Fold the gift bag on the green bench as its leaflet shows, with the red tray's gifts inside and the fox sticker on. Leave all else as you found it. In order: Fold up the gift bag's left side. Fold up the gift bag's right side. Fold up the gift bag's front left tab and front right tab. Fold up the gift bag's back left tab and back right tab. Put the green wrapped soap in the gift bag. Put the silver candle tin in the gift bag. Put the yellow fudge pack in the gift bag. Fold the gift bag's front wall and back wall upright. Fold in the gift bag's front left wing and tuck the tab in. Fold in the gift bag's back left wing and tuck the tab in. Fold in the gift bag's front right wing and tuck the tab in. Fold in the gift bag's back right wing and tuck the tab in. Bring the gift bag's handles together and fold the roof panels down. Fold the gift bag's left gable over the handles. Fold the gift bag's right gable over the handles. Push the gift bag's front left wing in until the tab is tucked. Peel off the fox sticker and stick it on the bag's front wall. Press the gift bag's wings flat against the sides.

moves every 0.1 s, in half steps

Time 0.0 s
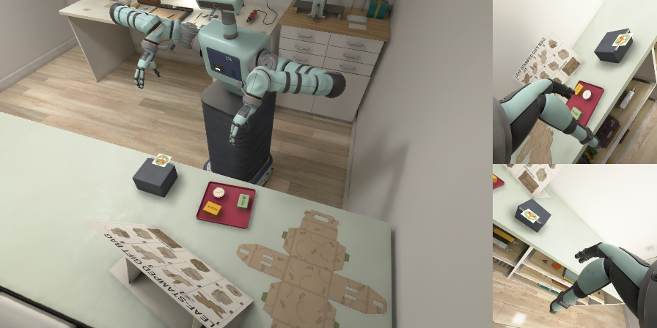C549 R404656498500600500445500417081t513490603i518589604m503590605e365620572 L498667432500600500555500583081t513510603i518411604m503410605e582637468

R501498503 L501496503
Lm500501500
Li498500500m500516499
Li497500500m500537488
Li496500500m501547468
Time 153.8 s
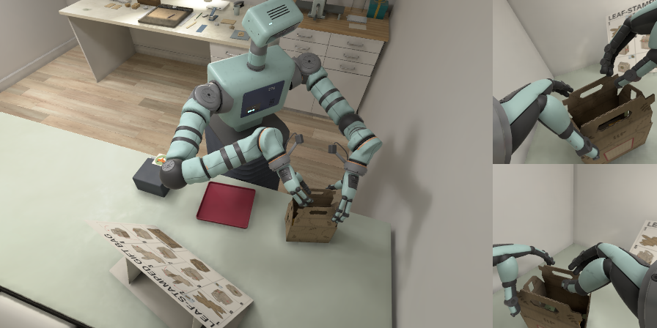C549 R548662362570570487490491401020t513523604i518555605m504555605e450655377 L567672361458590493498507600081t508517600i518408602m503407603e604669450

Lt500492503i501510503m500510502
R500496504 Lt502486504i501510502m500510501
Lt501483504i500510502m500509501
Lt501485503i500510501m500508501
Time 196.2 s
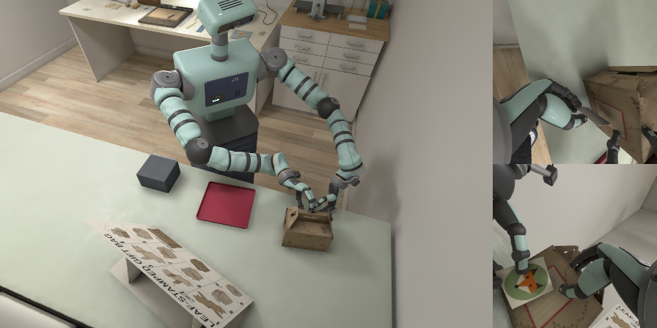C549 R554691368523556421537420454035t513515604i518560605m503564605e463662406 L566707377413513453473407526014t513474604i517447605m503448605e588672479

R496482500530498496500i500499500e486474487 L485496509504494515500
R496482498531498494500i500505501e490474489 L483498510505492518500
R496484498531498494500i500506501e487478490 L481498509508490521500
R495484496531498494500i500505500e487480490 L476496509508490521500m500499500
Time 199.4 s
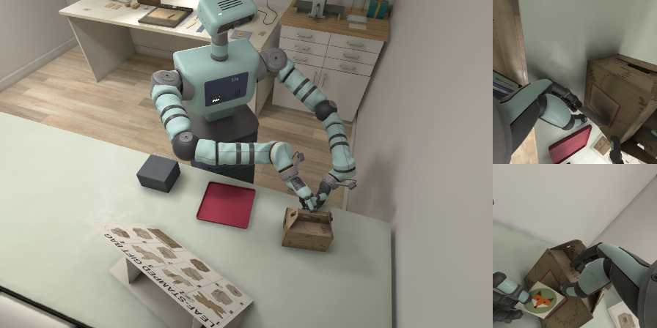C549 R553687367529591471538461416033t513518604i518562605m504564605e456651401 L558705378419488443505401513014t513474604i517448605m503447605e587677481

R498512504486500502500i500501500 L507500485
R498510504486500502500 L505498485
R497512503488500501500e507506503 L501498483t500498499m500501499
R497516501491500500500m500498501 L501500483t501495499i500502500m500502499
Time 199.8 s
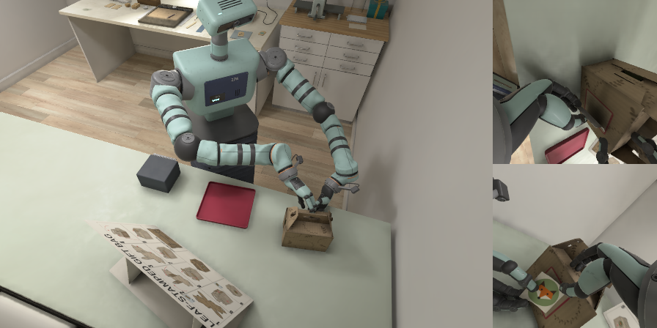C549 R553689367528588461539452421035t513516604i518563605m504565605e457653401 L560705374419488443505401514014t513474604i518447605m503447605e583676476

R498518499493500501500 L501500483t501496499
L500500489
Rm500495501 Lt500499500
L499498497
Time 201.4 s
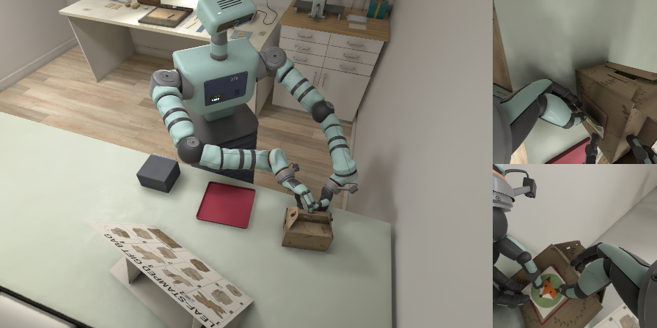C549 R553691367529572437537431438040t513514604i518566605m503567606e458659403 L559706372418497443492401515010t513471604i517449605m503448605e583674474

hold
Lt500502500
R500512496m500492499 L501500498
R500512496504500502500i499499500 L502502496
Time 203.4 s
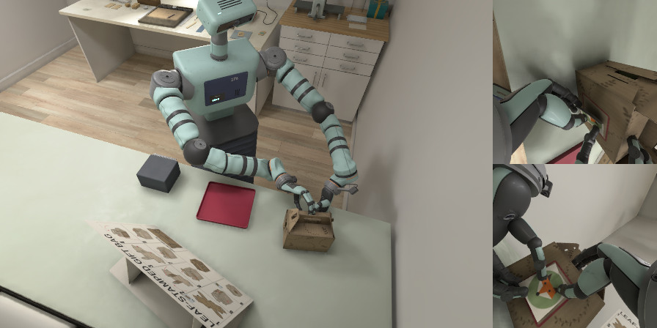C549 R553693366526550417540416463042t515513604i517568606m503566606e462664406 L560706371418497443492401515013t513474604i518447606m504448605e582674473

Ri501492499m501488496
Rt496502500i501493499
Ri500493499m500491497 Lm500497500
Rt496504500m500492497
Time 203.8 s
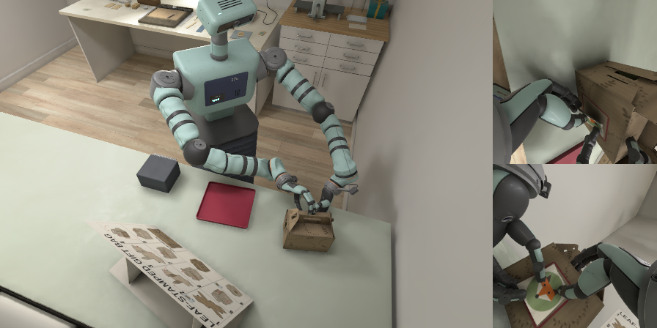C549 R553692366527549417540416463040t513511605i518565605m504563605e462664406 L560706371418498443492401515013t513474604i518448605m503448605e582674473

Li501499501m500497500
R496504498m500493497
R496504498507498499500t496505500m500494498 L497498501501500498500m500496501
R497504497520494496500 L497498501503498497500
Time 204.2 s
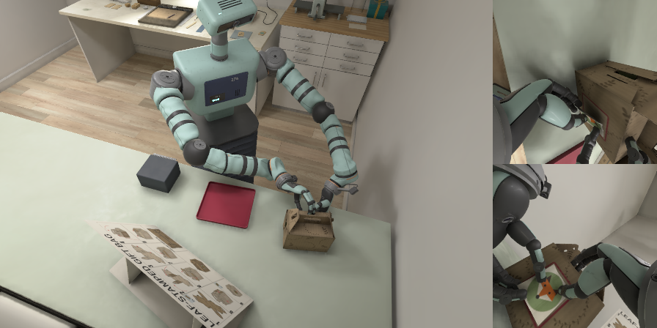C549 R553692366527551418540417461039t512512605i518565605m503563604e461664406 L560706371418498442492401515014t513474604i518447605m504448605e582673473

R497504497527492493500i500494499m500494499 L497496501505496498500
R500506496529492493500m500495499 L496496500505496498500
R500508496524492495500t501500500 L496494498506496496500i499501500
Rt503498499m501495500 L496494498506496496500m500501500
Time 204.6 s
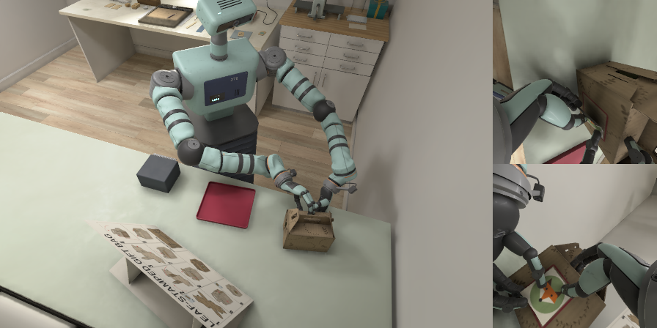C549 R553692366535563430538422449035t509516605i518564605m503564603e458661403 L559705371420503440489401510015t513474604i518447606m504444606e583672473

Rt503498500m501495501 L496496498503496497500m500502500
Rt502498500i500496500 Lm500503500
Rm501496502
hold
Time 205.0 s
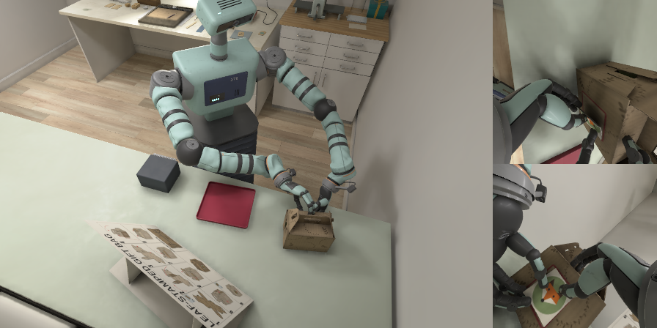C549 R553692366536563431538423449038t512514605i518564605m503564604e457661403 L559705371421505439488401508014t513474604i518448605m504447606e584671474

hold
Rt500504500i500496500m500499501 L503500499499500502500
R502512496502500505500t501508499i500495499m500498500
L503500497498500504500i500499500
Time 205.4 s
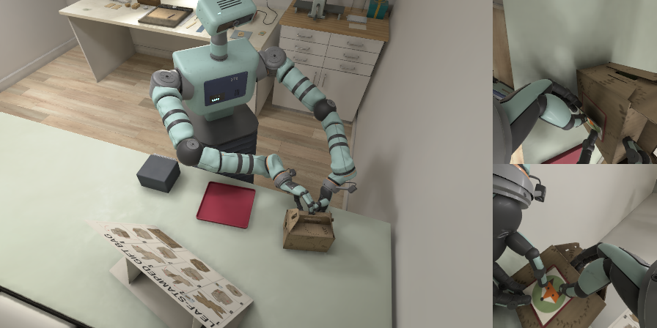C549 R553692366535563430538423450036t513517605i518565606m504566605e458661403 L559705371421504439489401509013t513474604i518448605m504447606e584671474

R501510498502502505500t500498500i500498500m500497500 L503500497
R500510500501502507500 L503500499498500504500
Ri500497500m500496501 L503500499
R501508498t500498500m500495500
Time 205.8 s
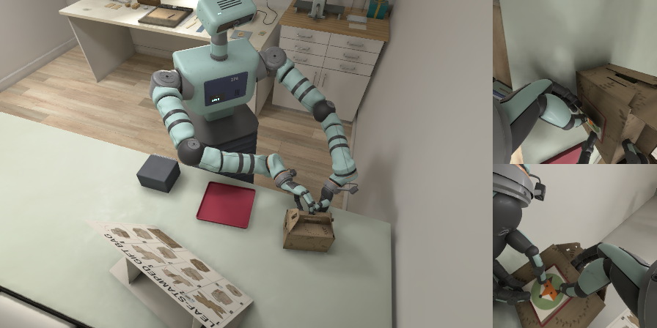C549 R553692366532563429540423450038t513516604i517566606m503567605e458661403 L560706370421501439491401510014t513474604i518447605m504448606e583672473

Ri500495500m500494500
Ri500494500m500493500
Li500500499
Ri501494499m501493500 L500498500
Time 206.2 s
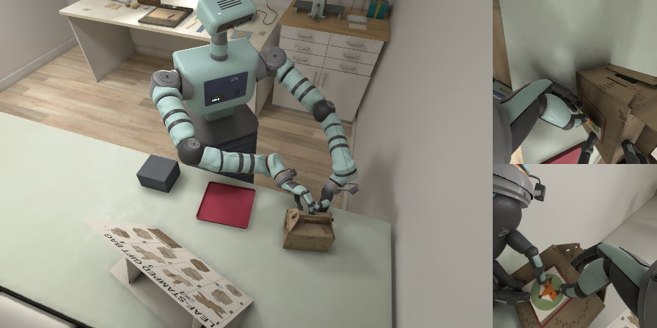C549 R554692366532563429540423450038t513515604i517565606m503566606e458661403 L560706370421501439491401510014t513474604i518447605m504448606e583672473

Ri501494499m501493499
Rm501492499
Ri500494499 Li500501500
Rm500492499 Li501501501
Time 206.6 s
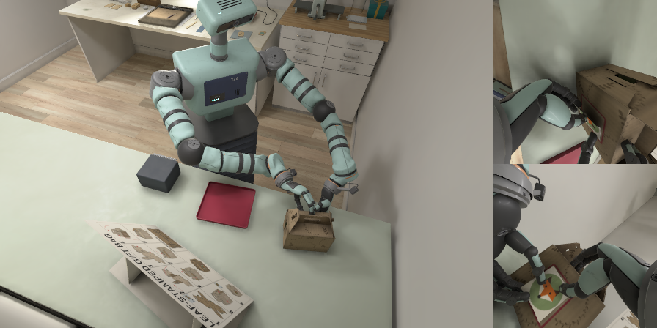C549 R553692366532563429540423450037t513515604i518564605m503565606e458661403 L560706370421501439491401510014t513474604i518447605m504448606e583672473

Ri500494499m500491499 L499498502
hold
Ri501493499
L500498500i499500500
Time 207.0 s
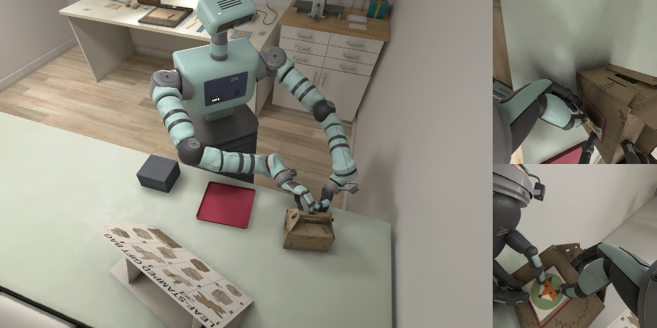C549 R554692366532563429540423450037t513515604i518564605m503565606e458661403 L560705370421501439491401510013t513474604i519448606m504448606e583672473

Rm501490498
R501514498498498499500e505502502
R501518498487498494500i500493500e507514508
R500520500481498489500e506526511
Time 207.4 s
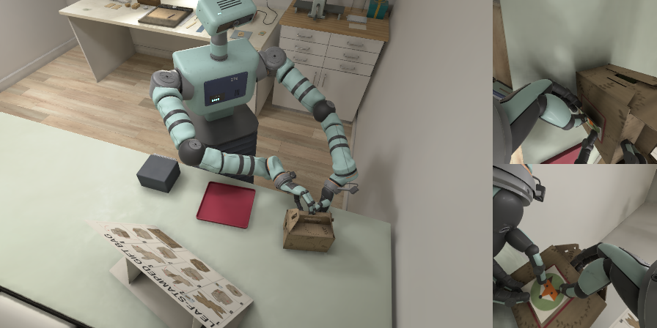C549 R554692366535555425537418457037t513515604i518564605m503565606e459662404 L560705370421501439491401510014t513474604i518448605m504448606e583672473

R500520500479496488500m501490498
R501518498481496489500 Li500499500
R502518496481496489500i500491499m501489497
R502516496486496492500t498501500
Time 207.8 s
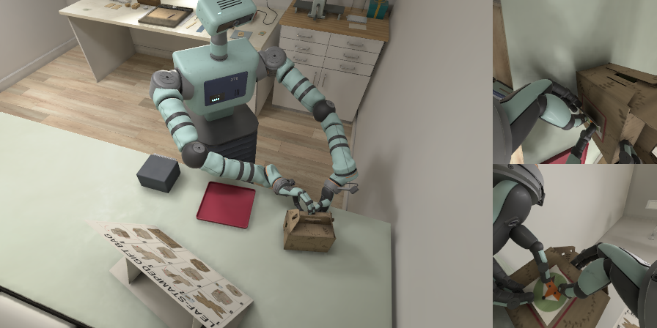C549 R554693366542539418529409472039t515514604i518566606m504565606e460668406 L560705370421501439491401510014t513474604i518447606m504448606e583672473

R501514498495498498500i500490498m500488497
Rt497502500i500489498
R500510496m500488496
Rt497502500i500488498m501487496
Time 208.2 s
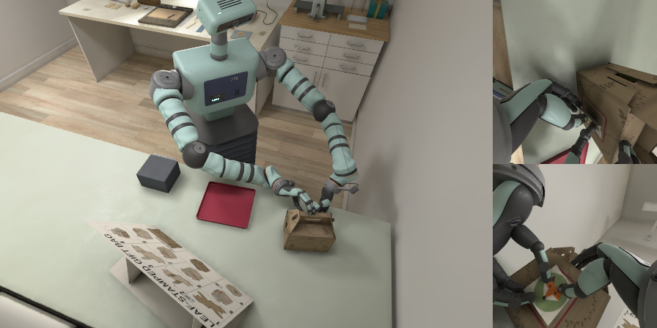C549 R554694366543537418529408473039t514514604i518566606m503565606e460669407 L560705370421501439491401510014t513474604i518447606m504448606e583672473

Li500501499
Rt496503500i500487497
Rm501487495
Ri500487497m500486495
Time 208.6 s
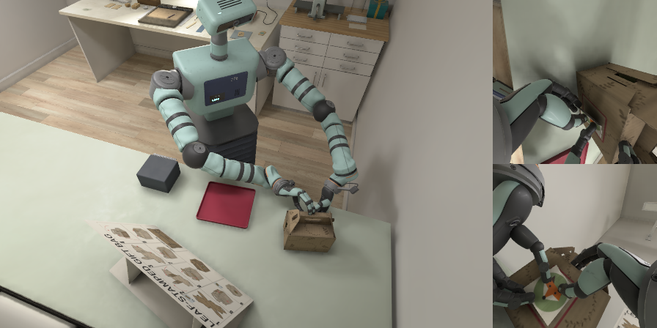C549 R554693366542538418529408473039t514514604i518565605m504565606e460669407 L560705370421501439491401510014t513474604i518448605m504448606e583672473

Rt495504500i500486497
Li501500501
hold
hold
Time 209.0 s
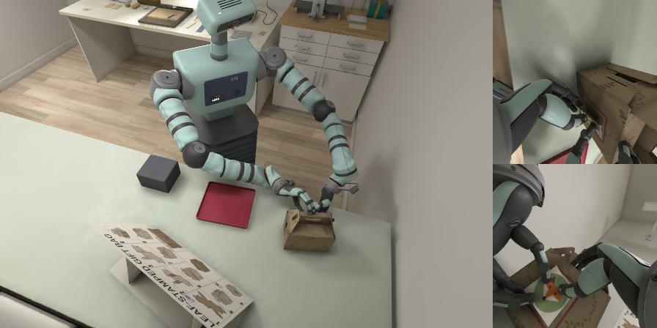C549 R554693366543538418529408473038t514514605i517565605m503564605e460669407 L560705370421501439491401510014t513474604i518447606m504448606e583672473

Ri500486497m501486495
Rt495505499i500485497 Li499501500
hold
Rm501485495
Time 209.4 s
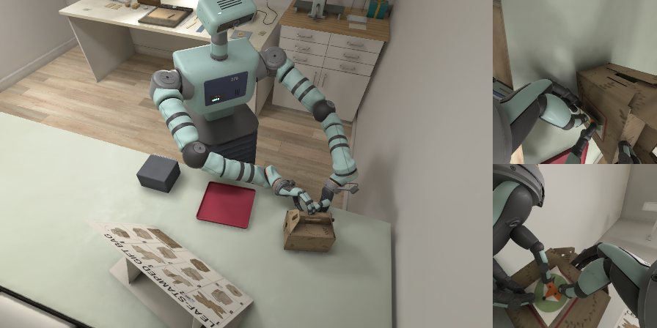C549 R554693366543538418529408473038t514514605i517565605m503564605e460669407 L560705370421501439491401510014t513474604i518448606m504448606e583672473

Rt495506499 L498498499504498500500
Rt494506499i501484497 L500500500511494500500
L502500501515492500500
Rt494507499m502485495 L500500500518490499500
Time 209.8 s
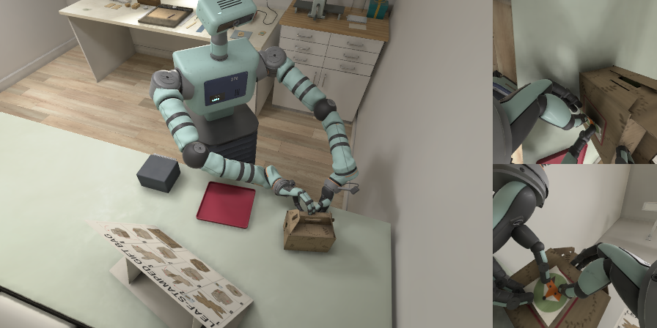C549 R554693366543537418528408473038t514514605i518565605m503564605e460669407 L561706370424506435491400501013t513474604i517449605m504448606e584670473

L500500500514494498500i500499499
Ri500484497 L503500499507498499500i500498499
Rt493508499i499483497 Li500497500
Rm500484495
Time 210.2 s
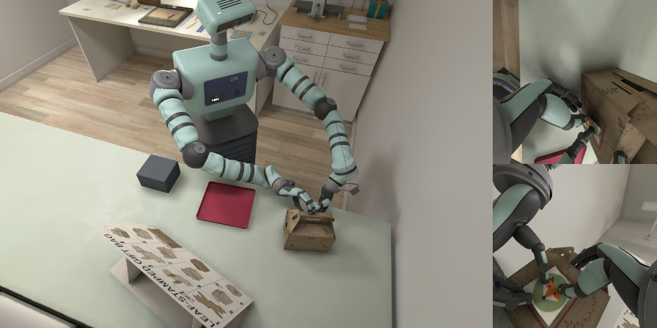C549 R554693366543537418528408473038t514514605i518564605m505564605e460669407 L561706370425510434490401496013t513474604i517449604m504448606e583668472

Li501496501
Rt492509498 L500498500i500498501
Rm500484495 Li500500501
Li500501500
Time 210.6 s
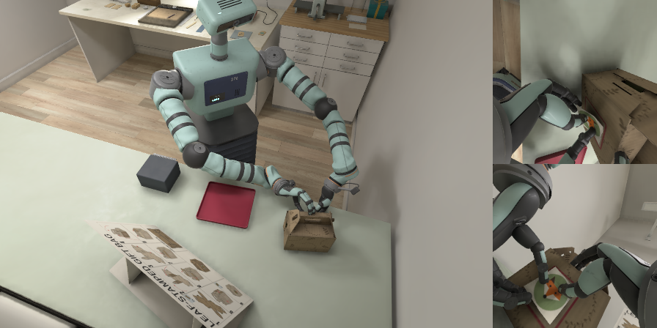C549 R554693366543537418528408473038t513514605i518564606m504564605e460669407 L561706370425510434490401496014t513474604i518446606m504448606e584668472

hold
Ri500482496
Rt492510498 L500500500508494501500
L504502500519488502500
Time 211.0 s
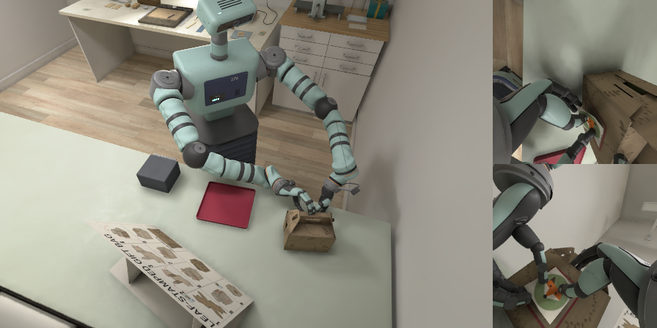C549 R554693366543537418528408473038t513514605i518564606m504564605e460669407 L561706371428512432491401491014t513474604i518447605m504448606e584668472

L506502501520488500500
L505502502515490500500
Rt492511498 L505500504511492500500
L505498504506494501500
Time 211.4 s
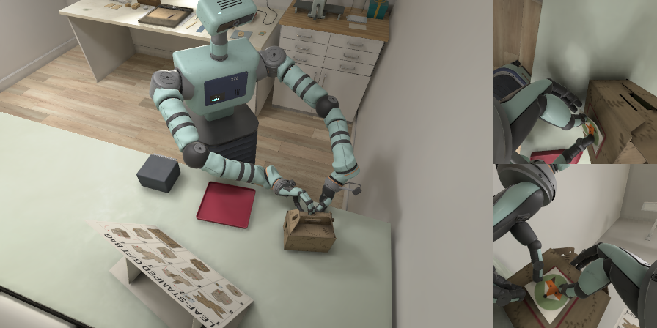C549 R554693366543537418528408473037t513514605i518564606m503564605e460669407 L563707371433519429493402480014t513474604i518447605m504448606e584665471

Ri500481496m500483495 L503500503504498500500
Rt492511497
Ri500481495
hold
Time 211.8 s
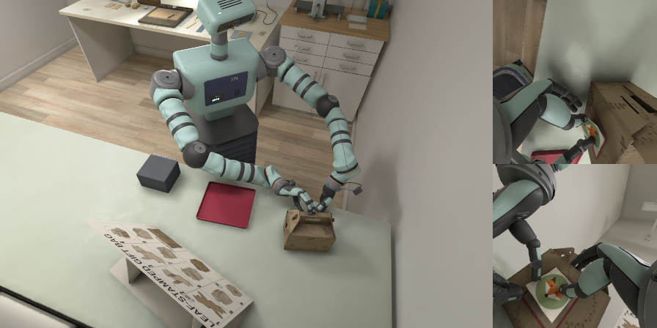C549 R554693366543537418528408473037t512515604i518564606m503564605e460669407 L564707372433520429493402479014t513474604i518447605m504448606e584664471

hold
hold
Rt493511497m501484494
hold
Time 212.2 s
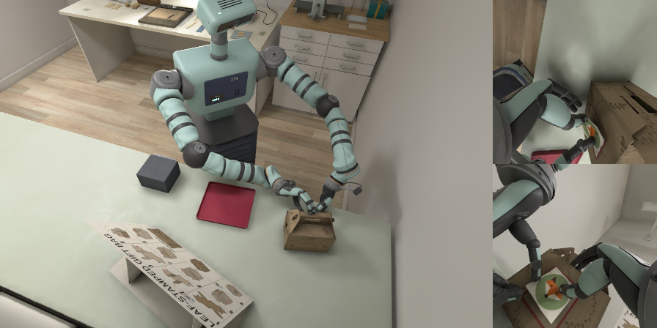C549 R554693366543537417528408473036t512515604i518564605m503563605e460669407 L564707372433520429493402479014t513474604i518447605m504448606e584664471

Rt493512498
hold
hold
hold
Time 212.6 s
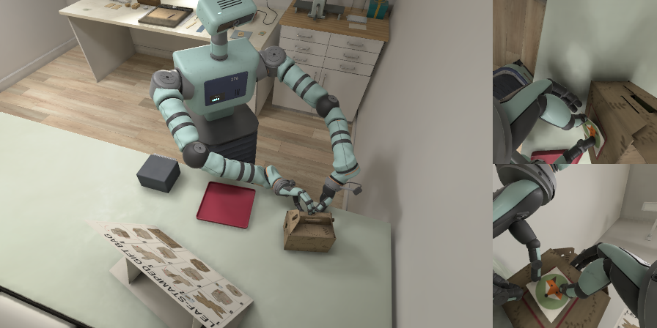C549 R554693366543537418528408473036t512515604i518564605m503563605e460669407 L564707372433520429493402479014t513474604i518447605m504448606e584664471

R495514496502498505500t493509498i500484496m501487495 L503498508490504489500t500497500i500504500m500505499
R495514498505498509500t493508498i500485496 L506494516481510478500t500496500i500505500m500506499
R496514500505500509500m502487495 L505492518478512477500i500505500
R496514498t493505499 L503494512478512477500t500496500i500505500m500505500
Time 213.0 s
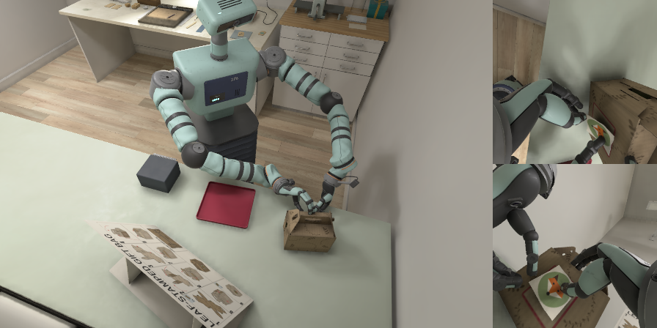C549 R554693366542540418531409471035t512518604i518565605m504565605e460668406 L565706375431521431477403494005t513470604i518452605m504453605e589665477

Rm501487496 L501496507478512475500t500496500i500505500m500504500
Rt494503499 L498496504478512475500i500505500m500504500
Rt494502499i501484496 L495496502478512477500t500496500i500504500m500503500
Rt494501499 L495496502478510477500t500496500
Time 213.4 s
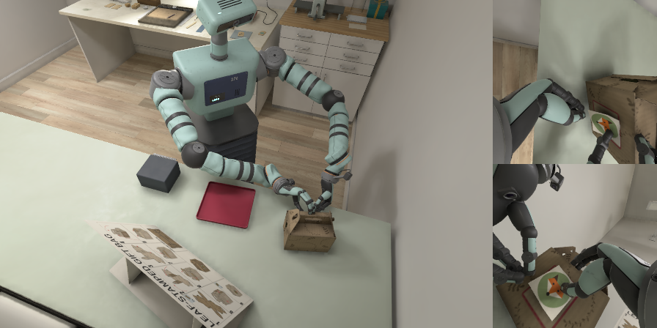C549 R554693366542540418531409471035t512518604i518565605m504565605e460668406 L564705376429522433459410513000t513467604i518456606m504458605e592665481

Rt494500499i500485496 L496496500478510475500m500499500
Rt494499500m500488497 L496496500478512475500t500496498i499505498m500502499
Rt495498500 L496496500478512477500t501492497i499508497m500503499
Rt495497500i500485497 L496496500478512477500t501493497i499506497e505502509
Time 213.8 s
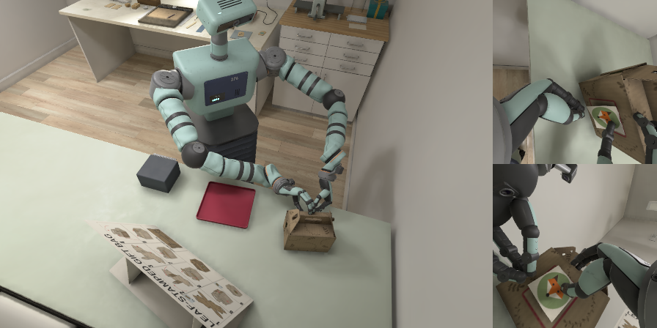C549 R554693366542540418531409471035t511517604i518565605m504565605e460668406 L564705377427524436445423532000t512465604i518458605m503459605e594666484

Rt495496500 L495496498478510475500t501497499i500503499m500501500
Rt496495500i500486498 L493496497478510475500t501497499
Rt496495500m500489497 L494496495478512477500
Rt496494500 L494494495478512477500
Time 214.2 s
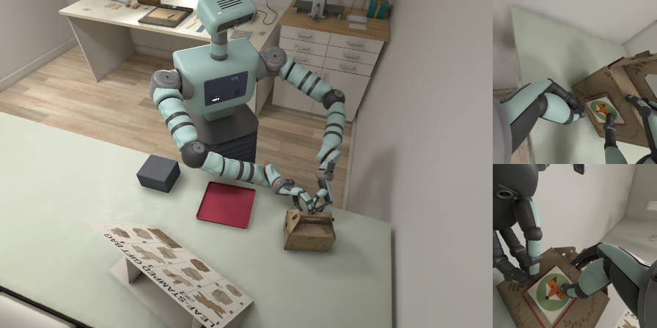C549 R554693366542540418531409471036t511517604i518565605m504565605e460668406 L563704376427527438436442550000t513465604i518458606m503459605e595668486

L494494495478510475500
Rt497493501 L492496494478510475500
Rt497492501m501490498 L492496494476512476500
Rt498491501i500486498 L492496494479512478500
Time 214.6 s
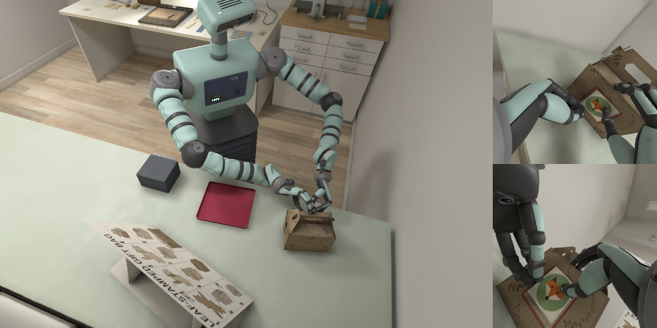C549 R554693366542540418531409471036t511517604i518565605m504565605e460668406 L561704375427531439432464564000t513465604i518458606m503459605e594672488

L495496496489506486500
Rt499493500 Lt500497499
Ri500486498m500490498
Rt502503500
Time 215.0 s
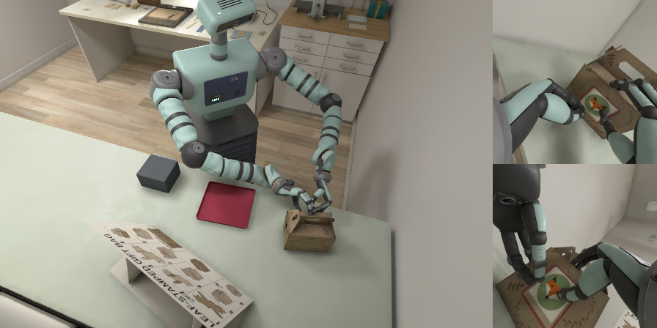C549 R554693366542540418531409472046t510507605i518566605m504565605e460668406 L561703375427532439431469566000t512465604i518458605m503459605e593673488

Rt503505500
hold
R498506499506500505500i500495500m499497500 L497500497
R497492501514500508500t501507500i500498500m499499500 L495498496499502502500
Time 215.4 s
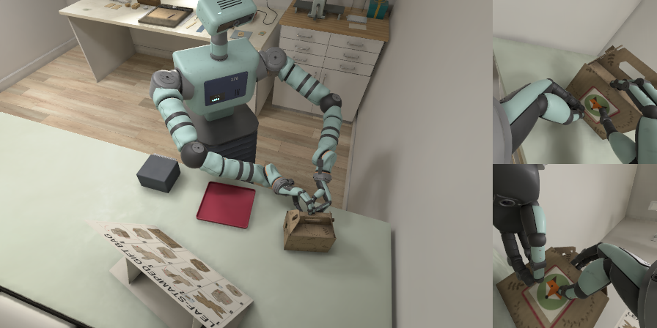C549 R554693366541543419533411470041t512512605i518566606m504565605e459667406 L561703374427531439432469566000t512465604i518458605m503459605e593673488

R497482501522502510500t500508500i500499500 L494496495
R496474500527502514500t500504499i500496499m500498499e491458485 L491494496500502500500
R493472501528502515500t500506499i499493499m500495499e493452486 L490494498500504500500t501496499
R492478499530502516500t501506499i499492499e494458489 L489494500499504502500
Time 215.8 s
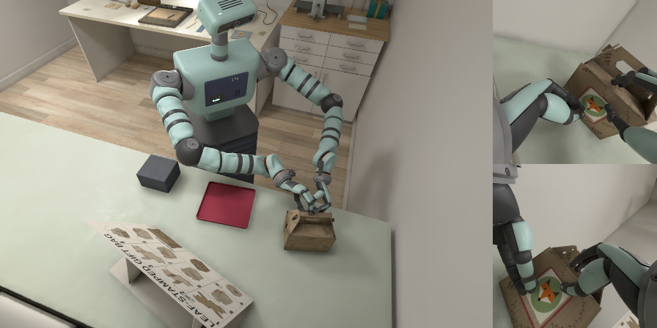C549 R553690366534562429541423452029t513520604i518561605m503562605e457659403 L560703373425531441434469568000t512465604i518458605m503459605e593672486

R494482495532502517500t500500501i500499500m500499500e498462490 L490496498
R494484493532502517500t500502501i500497501m500496501e501462494 L489498495
R494484493532502517500i500497501e503464497 L490498493500502500500t500497499
R494486493533502515500m500496500e509466500 L489496495
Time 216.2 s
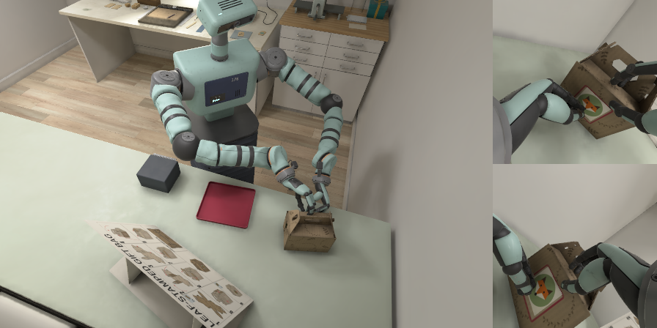C549 R552687365524581447549443434023t513522605i517557606m503558605e456651401 L558703371424530442435468569000t512465604i518458605m503459605e592671485

R495494496526502511500t500506498i500496499 L489496495
R496506500513502506500t500501500i500499500m500498500 L489496495
R497512503 L490498493
R498514504 L490498493t501497499
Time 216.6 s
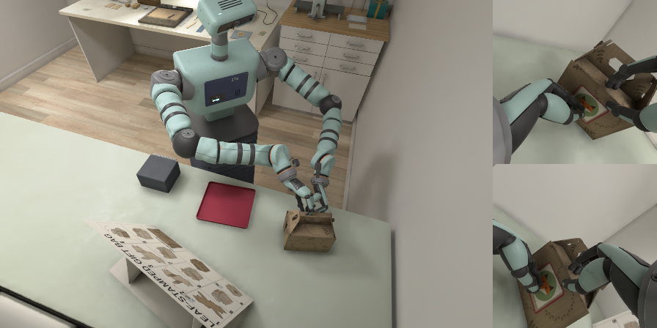C549 R552688365521586454550450429020t513524605i517556606m503557605e457648401 L556702370424530442435469569000t512465604i518458605m503459605e591671483

R498516504t500499500 L491498496
Lt501496499
Ri501498499
Rm501496499
Ri501497499m501495499 Lt500497499
hold
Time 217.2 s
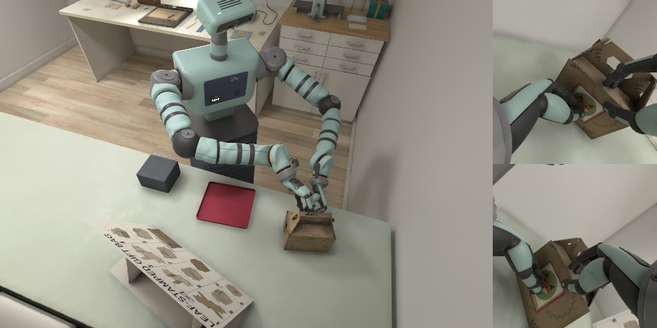C549 R551689365521586453550449430022t513523605i518557605m504558605e457649401 L555702369424530442435469569000t512465604i518458605m503459605e590672482

hold
Ri501496499m500494499
L502498501t501497499
Rm500493499
Ri500496500 Lt501496499
Ri500496500m500493499
Ri499495500
